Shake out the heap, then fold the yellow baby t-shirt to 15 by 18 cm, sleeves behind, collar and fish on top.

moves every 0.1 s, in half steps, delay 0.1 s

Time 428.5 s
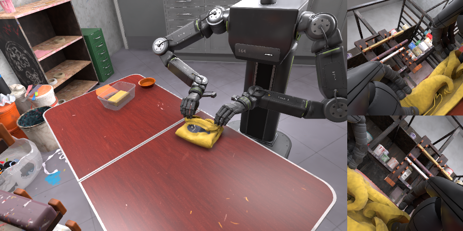C537 R503647436474567430477426437021t513523604i517556605m504556605r489556603l477558592e476606535 L531647422440567457554574539020t513477605i518444605m503444605r489444602l477443592e640639421

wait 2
Le494490485
Le488482472
R504498503 L504498503e485476463
R505490509502500498500 L509490507500500498500e492482475
R508482517504500499500 L517482511503500494500e502490488
R506472525508500497500 L522472513505500493500e510496497
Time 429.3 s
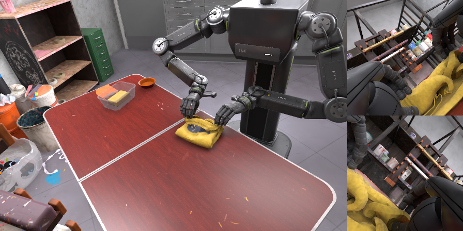C537 R503647436474567431477426437021t513523604i517556605m504556605r489556603l477558592e476606535 L531647423440567457554574539020t513477605i518444605m503444605r489444602l477443592e639637417

R504466527513500496500 L525468512508500489500e514502504
R497462524519498495500 L524464503511502483500e512502502
R487462518525496494500 L521462495515504478500e504492488
R480460515531492492500 L520460487518506472500e493472465
R474460514538490491500 L521458483521506469500e485458449
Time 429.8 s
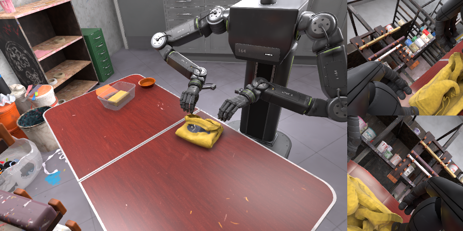C537 R503641441477574437475433430021t513523604i517556605m504556605r489556603l477558592e474600540 L535641424445574461560567543020t513477605i518444605m503444605r489444602l477443592e640636416

R468458513540490490500 L521458479521508465500
R466460511540490488500 L519458483523510465500e474436431
R468464510536492489500 L508462497520514471500e459378393
R473472506527494492500 L514472488516508474500e455312368
R475478504523494493500 L518480476511502477500e466308386
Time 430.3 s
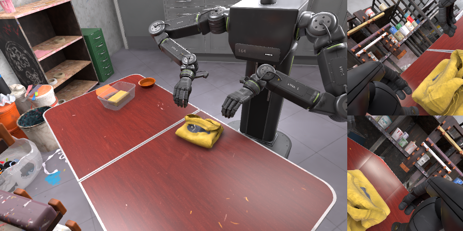C537 R497635443486589456476454415021t513523604i517556605m504556605r489556603l477558592e472587546 L539634421461589475575547547020t513477605i518444605m503444605r489444602l477442592e636626404

R475482502521496495500 L523486467511498477500e489346424
R467480501523494493500 L523484467514498476500e502394458
R458478500529494492500 L521478469516502474500e512420473
R446478496532492490500 L517478464518504472500e515424480
R441478491532492490500 L515478464518506470500e515422482
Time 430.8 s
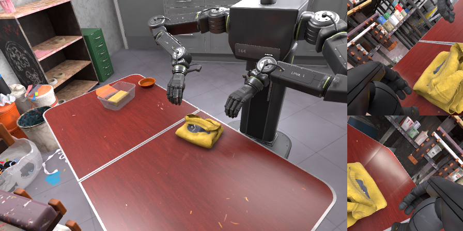C537 R491631444491595471477470407021t513523604i517556605m504556605r489556603l477558592e472581547 L542631417474595483582531549020t513477605i518444605m503444605r489444602l477442592e633598389

R443480490529494492500 L513480464518506472500e514428486
R447482488525494494500 L513482468516504476500e514444490
R461486490519496495500 L510486475512502484500e509464495
Le507480497
hold
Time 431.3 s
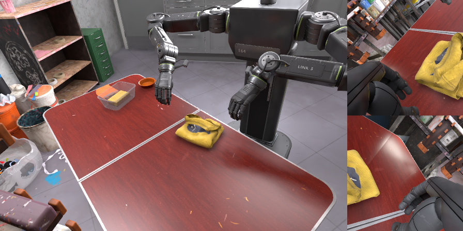C537 R481628443497599489480489403021t513523604i517556605m504556605r489556603l477558592e471577544 L545628411491599494587511548020t513477605i518444605m503444605r489444602l477442592e636586386

hold
hold
hold
R508500489t500501500i500499500r500498500l500499500 L488500496t500498500i500502500m500501500l500501500
R515500478502502500500t500503500i500498500r500497500l500497500e490494468 L473502492t500496499r500503500l500503500
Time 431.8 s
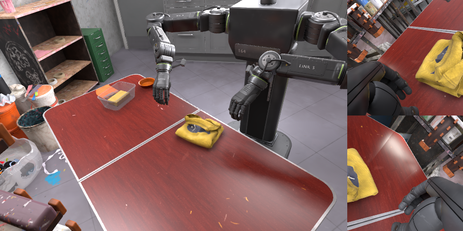C537 R479628443498600491481491402021t513523604i517556605m504556605r489556603l477558592e471576543 L545628410492600496587509548020t513477605i518444605m503444605r489444602l477442592e636585386

R523502465t501513496i500493498m500497499e491494450 L457502488500498498500t501489497i500506498m500503499
R529504456502502500500t500501500i500499500m500499500 L448506484t500498500i500501500m500501500
R534508450502502500500t501510497i500495498m500497499 L442508481500498498500t500493498i500504499m500502500
R536514449504504499500t499496502i500501501m500499501 L438512483502496498500t499504501i500499501
R536518449504504499500t500502500i500499500m500499500 L438516483502496498500t500498500i500501500
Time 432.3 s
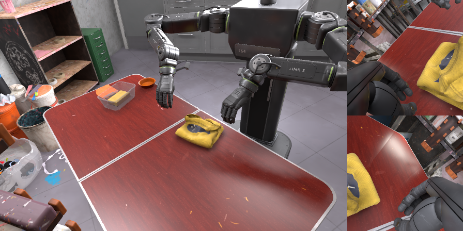C537 R484629435498600493479493402009t513531603i517551604m504554604r489553602l477555592e469576535 L536629407494600496587507549009t513470603i518449605m503446605r489446602l477445592e629585386

R536522449504504499500t501509497i500495499m500497499 L438520483503496496500t499505501i500498500
R533526452504504501500t500496501i500501501m500499500 L442524483501496496500i500499500
R530530458504504501500 L445528488500496498500
R526534463504504501500i500504501 L453534491500496498500
R523538469t499496501 L460538494
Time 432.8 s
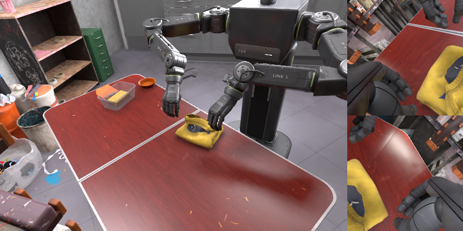C537 R489634426499600496477496403011t513528604i517551606m504552605r489553602l477555592e469578521 L525633404497600498586504551014t512474604i518448605m503447605r489446602l477445592e618587387

R520544475502502498500e506518456 L466544497500498498500
R517548478e505516464 L472550498500500498500
R514552484502500498500 L476554499502500498500e472522512
R512554488 L482556499
R507550491502500500500 L486552500
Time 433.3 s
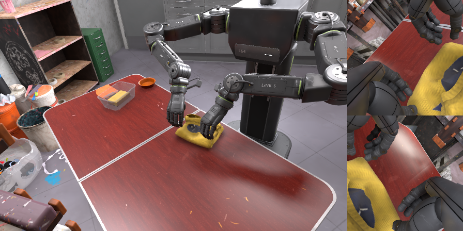C537 R493643421500600498476498403014t513526605i517552605m504553605r489553602l477555592e470581513 L518643403499600499585502552014t512474604i518448605m503447605r489446602l477445592e611592390

R507544493 L492546501500500500500
R505530497 L496532501
hold
hold
L502502502
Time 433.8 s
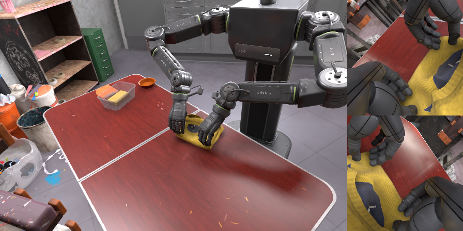C537 R493650420500600499475499403014t513526605i517552605m504553605r489553602l477555592e471584510 L516650403499600499585502552014t512474604i518448605m503447605r489446602l477445592e609595391

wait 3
R502500500
L502500500
R502502500
hold
R502502502 L502500500
R502502502 Lm500500501
